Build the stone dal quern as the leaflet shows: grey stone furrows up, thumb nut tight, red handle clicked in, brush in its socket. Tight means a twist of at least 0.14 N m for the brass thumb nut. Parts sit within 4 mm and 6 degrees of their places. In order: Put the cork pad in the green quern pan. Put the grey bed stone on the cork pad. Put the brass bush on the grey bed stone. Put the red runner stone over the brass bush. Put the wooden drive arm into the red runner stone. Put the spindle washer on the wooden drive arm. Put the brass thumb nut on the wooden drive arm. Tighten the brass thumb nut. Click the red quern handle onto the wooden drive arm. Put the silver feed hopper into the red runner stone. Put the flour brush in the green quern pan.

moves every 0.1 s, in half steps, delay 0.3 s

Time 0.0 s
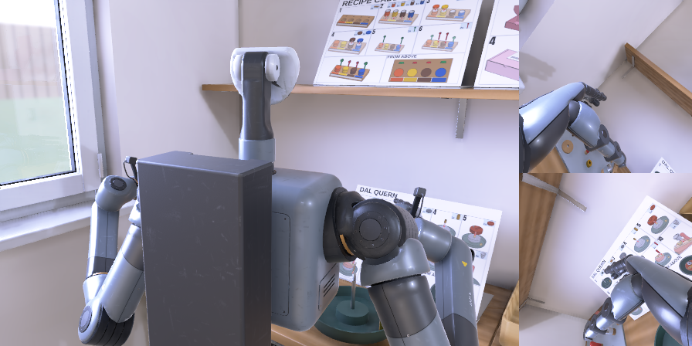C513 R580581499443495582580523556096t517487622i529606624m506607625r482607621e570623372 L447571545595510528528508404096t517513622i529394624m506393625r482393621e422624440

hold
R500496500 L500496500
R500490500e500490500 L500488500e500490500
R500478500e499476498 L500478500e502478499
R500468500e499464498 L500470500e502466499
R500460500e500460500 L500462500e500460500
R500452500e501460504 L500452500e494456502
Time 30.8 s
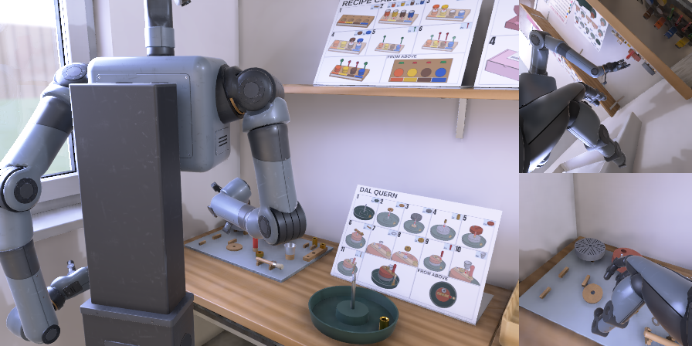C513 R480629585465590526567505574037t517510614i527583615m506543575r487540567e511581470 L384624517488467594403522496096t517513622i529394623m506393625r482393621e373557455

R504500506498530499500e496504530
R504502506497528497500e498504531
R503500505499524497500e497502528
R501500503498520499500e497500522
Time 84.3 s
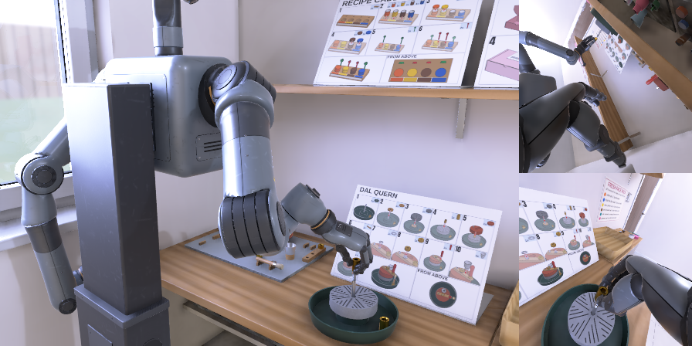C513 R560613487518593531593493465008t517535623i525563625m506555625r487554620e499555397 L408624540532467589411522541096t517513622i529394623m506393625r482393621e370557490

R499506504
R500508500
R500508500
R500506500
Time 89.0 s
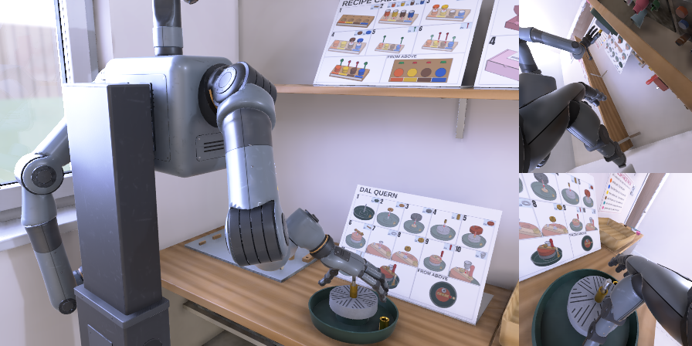C513 R559630487516596524594493466096t517470612i531623612m506624614r480624610e501561403 L408624540532467589411522541096t517513622i529394623m506393625r482393621e370557490

R494440517e504500499
R489438532500496500500e509506509
R481446551498490500500e515518522
R476466572498484500500e522530537
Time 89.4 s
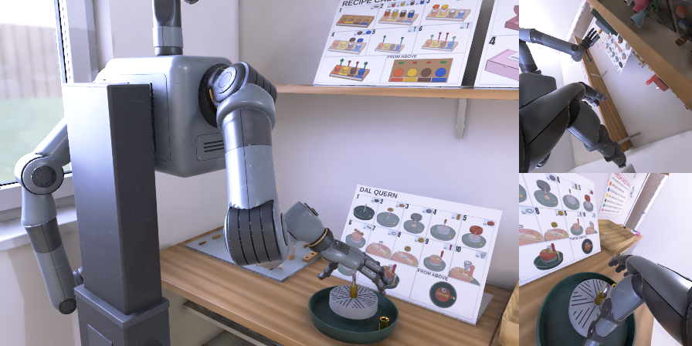C513 R559623489516596524594493465096t517470612i531623612m506624614r480624610e501561402 L408624540532467589411522541096t517513622i529394623m506393625r482393621e370557490

R471488591500476500500e528536550
R469500602500472502500e531538560
R467504604498470502500e530538564
R465504604498470502500e528534569
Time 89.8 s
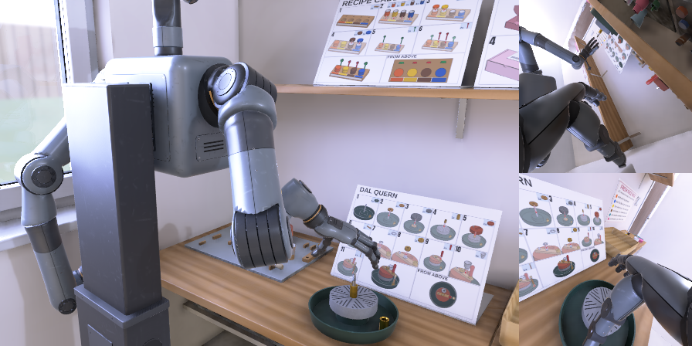C513 R554614501514596524596492474096t517470612i531623612m506624613r480624610e505567410 L408624540532467589411522541096t517513622i529394623m506393625r482393621e370557490

R467504602500472502500e526528569
R467504602500472502500e525524571
R467504604500470502500e523522573
R467504604500470502500e523518575
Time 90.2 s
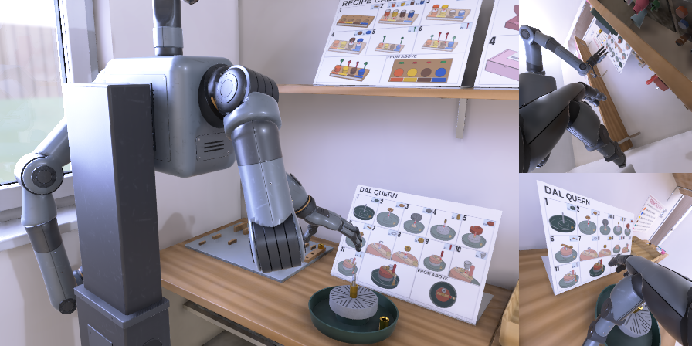C513 R547614524508596526600493496096t517470612i531623612m506624613r480624610e512574425 L408624540532467589411522541096t517513622i529394623m506393625r482393621e370557490

R467504604500472502500e522512578
R467504602500472502500e520508578
R467502604500470502500e518504580
R467502604500470502500e516500581
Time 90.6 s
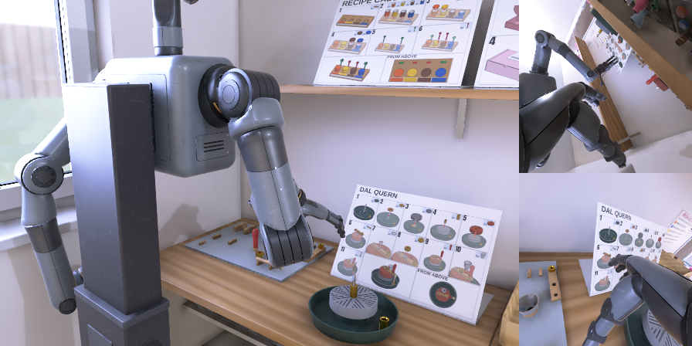C513 R539615547501597526598494518096t517470612i531623612m506624613r480624610e517578442 L408624540532467589411522541096t517513622i529394623m506393625r482393621e370557490

R465504604501472504500e514494583
R467504602501472504500
R467504602500472502500
R467504602500472502500e533468588
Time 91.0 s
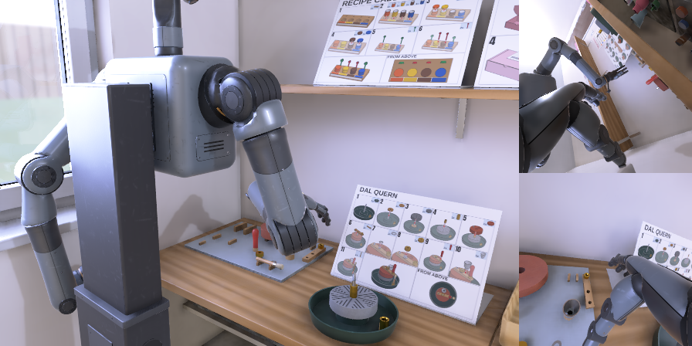C513 R532616570495597525592495539096t517470612i531623612m506624613r480624610e520578461 L408624540532467589411522541096t517513622i529394623m506393625r482393621e370557489

R468502600500472502500e552452591
R475502591500476502500e532454582
R479502576500480502500
R482502559500482502500
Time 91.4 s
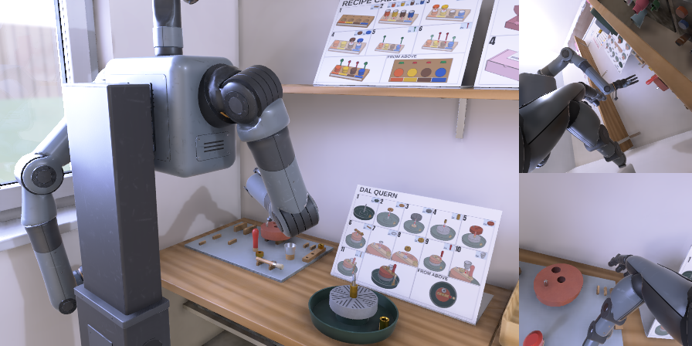C513 R524617592488597522581497558096t517470612i531623612m506624613r480624610e527572481 L408624540532467589411522541096t517513622i529394623m506393625r482393621e370557489

R486500543502488502500
R491500524502494502500
R497500509
hold
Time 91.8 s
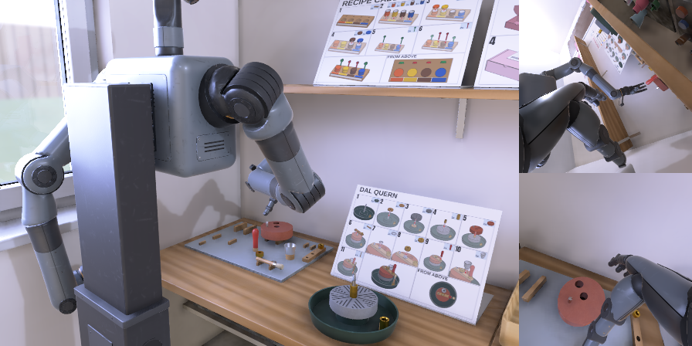C513 R519618608485597519571498570096t517470612i531623612m506624613r480624610e526566493 L408624540532467589411522541096t517513622i529394623m506393625r482393621e370557489

hold
hold
hold
hold
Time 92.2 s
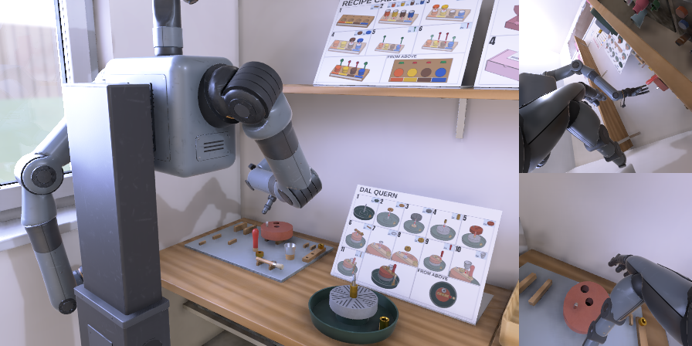C513 R518618610484597519570498571096t517470612i531623612m506624613r480624610e526565494 L408624540532467589411522541096t517513622i529394623m506393625r482393621e370557490

hold
R499516504500498500500
R495532507
R491544509500496500500
R488550512502496500500
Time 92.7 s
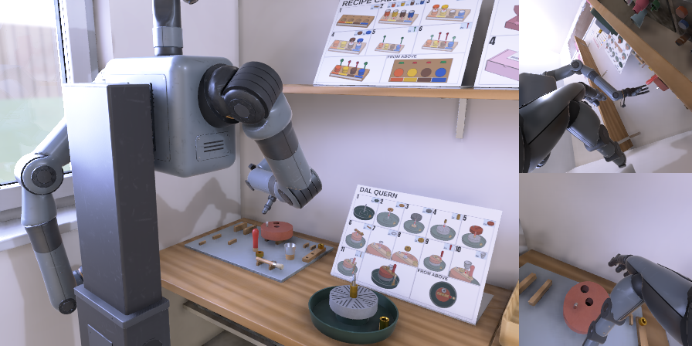C513 R518618610484597520570497571096t517470612i531623612m506624613r480624610e525565494 L408624540532467589411522541096t517513622i529394623m506393625r482393621e370557490

R490554512
R491552509
R491544509e485488524
R493536507500500502500e495484523
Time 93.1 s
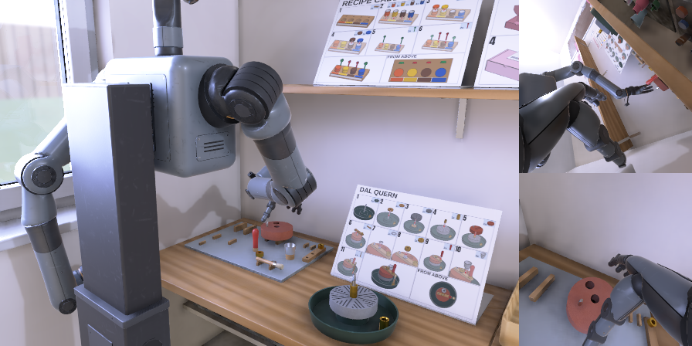C513 R516628612483597520568497573096t517470612i531623612m506624613r480624610e520565498 L408624540532467589411522541096t517513622i529394623m506393625r482393621e370557489

R499524506e496486517
R499516504e496492513
hold
hold
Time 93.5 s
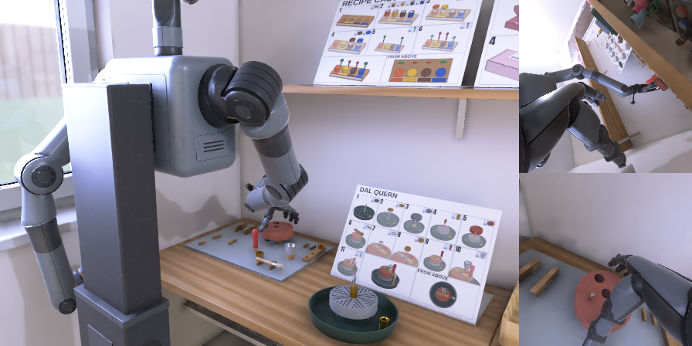C513 R515638614483597519568498573096t517470612i531623612m506624613r480624610e518562502 L408624540532467589411522541096t517513622i529394623m506393625r482393621e370557490

hold
hold
R500500500t502501502i499495505m500495506r501495505
Rt501507505m500491505r501487506
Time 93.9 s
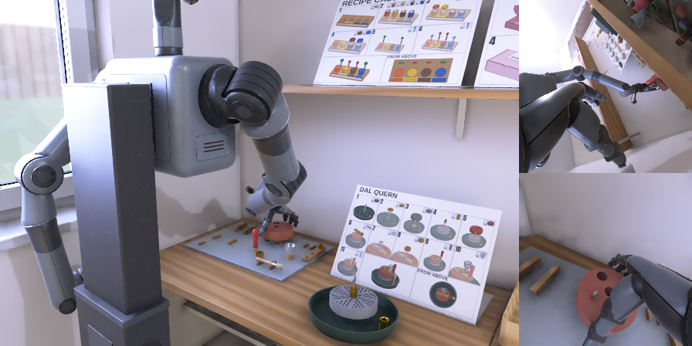C513 R514639615482596520568498573096t517470612i531623612m506624613r480624610e517562503 L408624540532467589411522541096t517513622i529394623m506393625r482393621e370557489

Rt500516509i499494504m500490505r501486506
Rt497515507i499490505m500488504r501485505
Rt496521507i499490505m500495505r501489504
Rt493536506i499491504m500491504r501488504
Rt490540505i499490504m500486503r501487504
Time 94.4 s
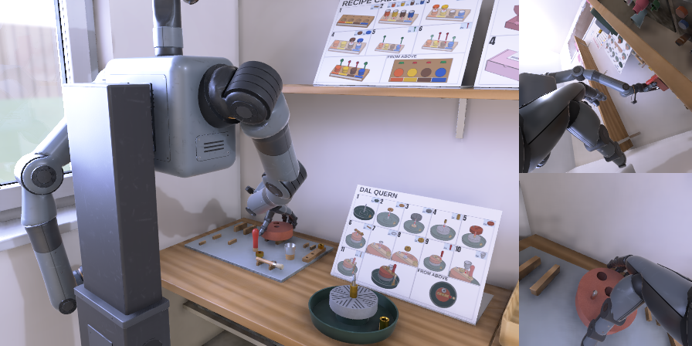C513 R515639615482596520568498573096t518480619i530617617m506617619r482611617e517562503 L408624540532467589411522541096t517513622i529394623m506393625r482393621e370557489

Rt491541504i499489505
Rt491539504r501484504
Rt496538504i499489504
Rt502537505m500484503r501482504
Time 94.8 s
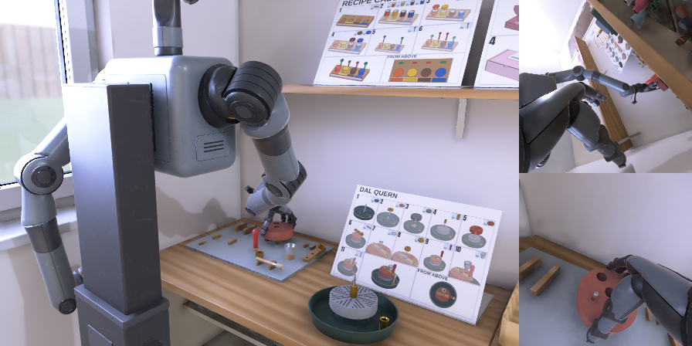C513 R514639615483596520568497573096t510486620i530614619m506617621r482611618e517562503 L408624540532467589411522541096t517513622i529394623m506393625r482393621e370557489

Rt509537506
R504500497
R504488497
R502470498
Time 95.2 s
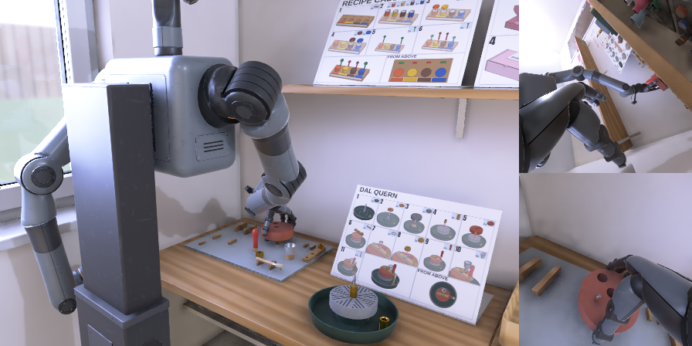C513 R514639615482596520568497573096t507487619i530614620m506617621r481612618e517562503 L408624540532467589411522541096t517513622i529394623m506393625r482393621e370557489

R501446496
R503434481
R515440451500508500500
R525458425500518498500e544522431
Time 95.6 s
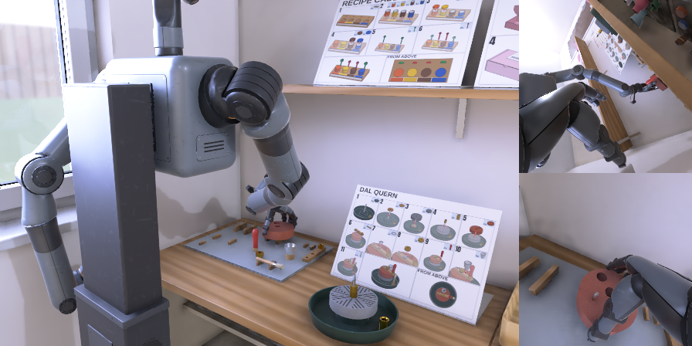C513 R515635614482596520568498573096t513487621i530614619m506617621r482611618e521563500 L408624540532467589411522541096t517513622i529394623m506393625r482393621e370557489

R533472408500520498500e541522419
R534478402500520500500e535522412
R536478400500520500500e529518411
R536476400500520500500e525514411
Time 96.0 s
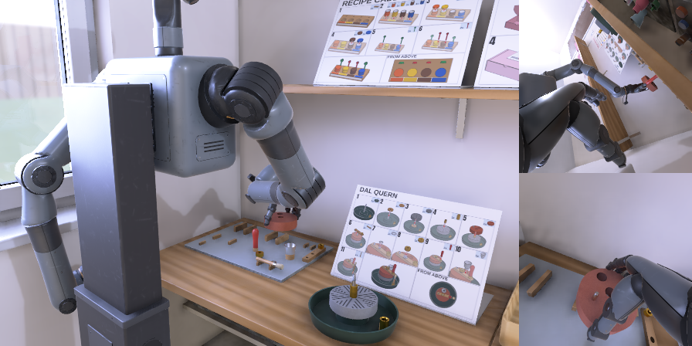C513 R519625602485597521574497567096t514487621i530614619m506617621r482611618e531567486 L408624540533467589411522541096t517513622i529394623m506393625r482393621e370557490

R536476400500520500500e519508412
R535478398500522500500e515504413
R536478400498522500500e511498413
R536478400498520500500e507492414
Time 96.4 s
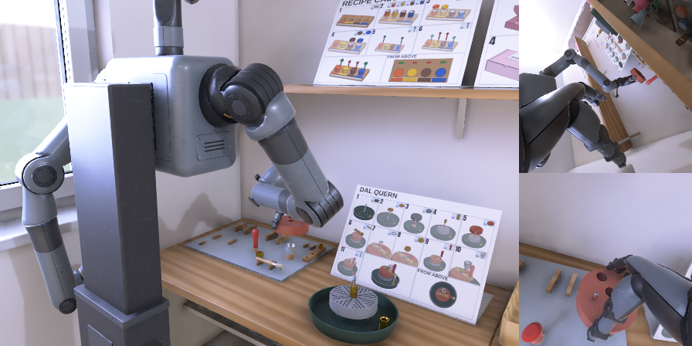C513 R527621581488596524584497554096t514487621i530614619m506617621r482611618e536571465 L408624540532467589411522541096t517513622i529394623m506393625r482393621e370557490

R536476400500520498500e505488412
R534478400500520498500e505482412
R536478400500522498500e503476415
R536476400500522500500e500470415
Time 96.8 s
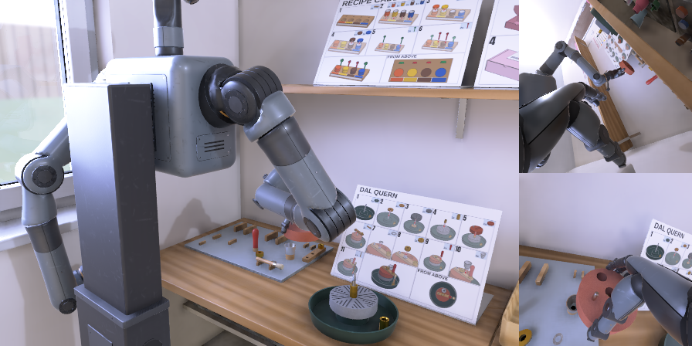C513 R535617559491596525591498540096t513487621i530614619m506617621r482611618e538569446 L408624540533467589411522541096t517513622i529394623m506393625r482393621e370557490

R536476400500522500500e497464413
R536478400500520498500e496458418
R536478400498520498500e494450418
R536476400498522500500e492442420
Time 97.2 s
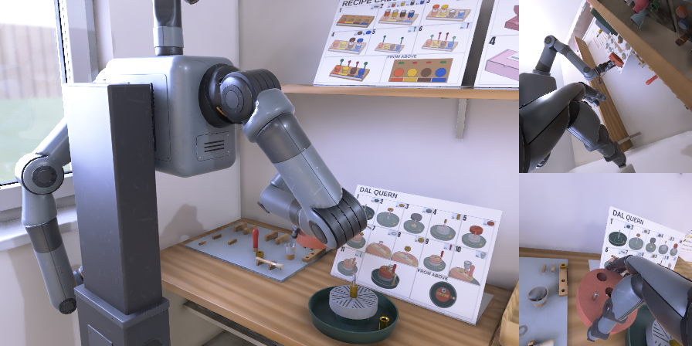C513 R543613537495596526597498525096t514487621i530614619m506617621r482611618e538563427 L408624540532467589411522541096t517513622i529394623m506393625r482393621e370557490

R536476400500522500500e493432424
R536478400500520498500e491424428
R535480406500520498500e491422439
R531484412500520498500e487428451
